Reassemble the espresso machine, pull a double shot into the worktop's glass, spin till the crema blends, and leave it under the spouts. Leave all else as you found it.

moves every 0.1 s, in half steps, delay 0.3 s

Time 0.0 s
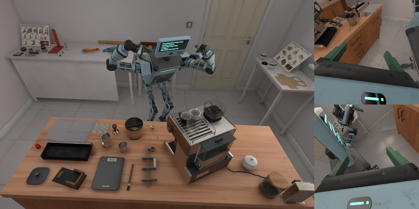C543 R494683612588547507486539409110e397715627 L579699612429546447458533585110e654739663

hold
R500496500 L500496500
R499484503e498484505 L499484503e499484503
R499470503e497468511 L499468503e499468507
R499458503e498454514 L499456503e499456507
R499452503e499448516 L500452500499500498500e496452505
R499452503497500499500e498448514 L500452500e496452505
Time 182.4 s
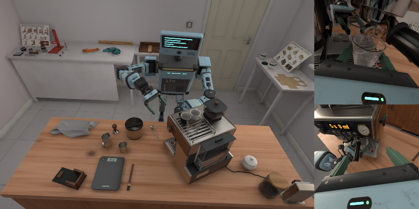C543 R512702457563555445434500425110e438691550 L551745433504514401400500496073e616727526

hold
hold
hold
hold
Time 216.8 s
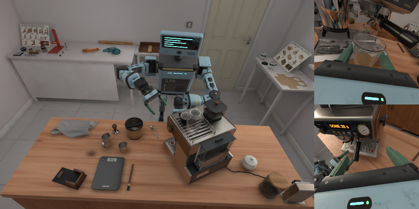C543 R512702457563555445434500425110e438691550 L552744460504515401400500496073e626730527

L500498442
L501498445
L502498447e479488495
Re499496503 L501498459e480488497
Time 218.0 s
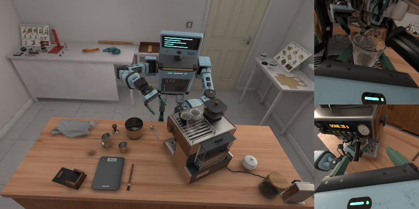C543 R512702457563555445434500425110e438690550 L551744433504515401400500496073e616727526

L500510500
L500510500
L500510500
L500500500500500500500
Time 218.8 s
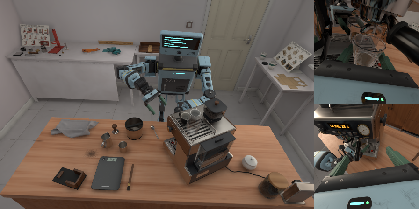C543 R512702457563555445434500425110e438690550 L551745433504514401400500496073e615728526

hold
L500500500500500500524
hold
hold
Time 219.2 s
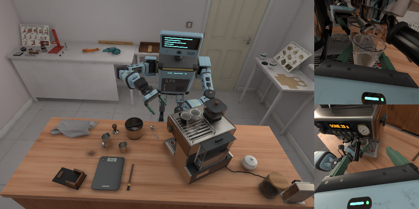C543 R512702457563555445434500425110e438690550 L551745433504514401400500496073e616728526

hold
R496500505 L499500507
R489498510 L498498519
R478494518 L499498541
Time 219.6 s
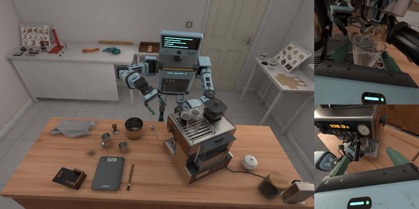C543 R512702457563555445434500425110e438690550 L551745433504514401400500496097e616728526

R465492529 L497498564
R457492535 L497498582502500499504
R456492538 L501500589503500501500
R463492533 L518510588510502502511
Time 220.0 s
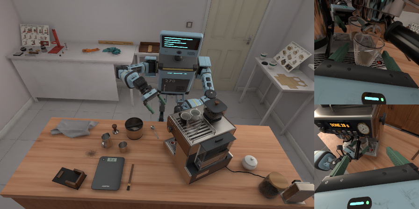C543 R510701459563555445434500425110e435690552 L550745438504514401400500496097e618728526

R475494522 L541522585522506500500e568500510
R487498514 L553516585533508499500e578488512
L546490586536510500500e571476511
R498500501 L534466588532508502500
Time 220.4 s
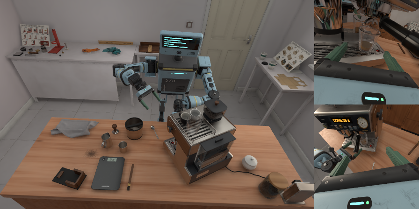C543 R501700467563555445434500425110e428691559 L552745456502517402400500498110e626730527

L523450589524506499500
L516448588517504498500
L515450582513502498500
L511460566509502500500
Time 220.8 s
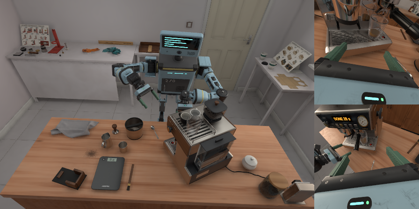C543 R499699469563555445434500425110e426692561 L562744475496540408400499504110e642726530

L507472544506500499500
L505484522
L502494508
hold
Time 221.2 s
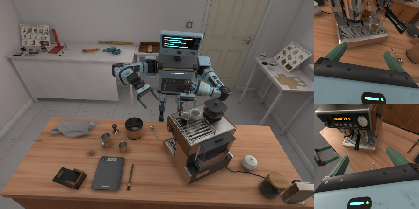C543 R499699469563555445434500425110e426692561 L565733493493549413400500507110e644721530

hold
hold
hold
hold
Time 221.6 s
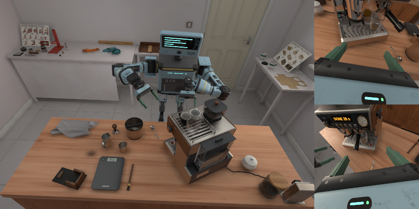C543 R499699469563555445434500425110e427692561 L566731496494550414400500507110e644720529

hold
hold
hold
hold
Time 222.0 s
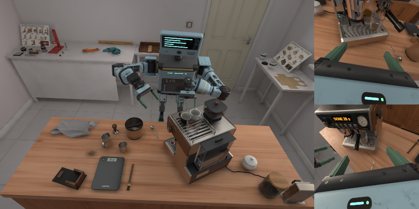C543 R499699469563555445434500425110e427692561 L566731496494550414400500507110e644720529

hold
hold
hold
hold
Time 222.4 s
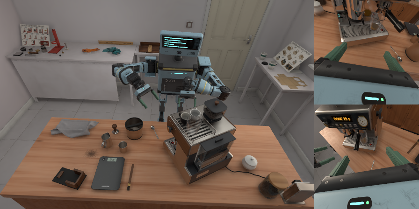C543 R499699469563555445434500425110e427692561 L566731496494550414400500507110e644720529

hold
hold
hold
hold
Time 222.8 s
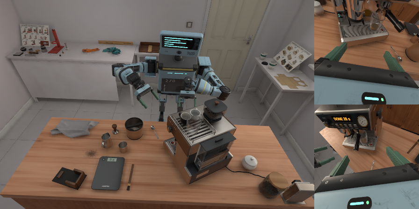C543 R499699469563555445434500425110e427692561 L566731496494550414400500507110e644720529

done
